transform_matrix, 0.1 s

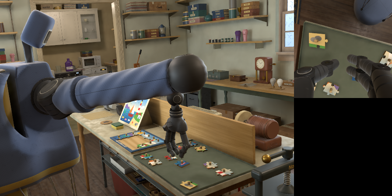R 536 -416 122, 1 2 -100, -2 100 2, 17, tips 0 -21 177, 15 19 178, -15 19 178. Base. Camera -372 -1386 656, 60 78 -20, 78 -62 -8
matrix: -1.000 -0.016 0.010 0.536 -0.016 1.000 0.024 -0.416 -0.011 0.024 -1.000 0.122; gripper: 0.017; thumb: 0.000 -0.021 0.177; index: 0.015 0.019 0.178; middle: -0.015 0.019 0.178
base: 0.000 0.000 0.000

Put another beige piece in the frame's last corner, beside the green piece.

matrix: -1.000 -0.017 0.009 0.521 -0.017 1.000 0.011 -0.473 -0.009 0.011 -1.000 0.104
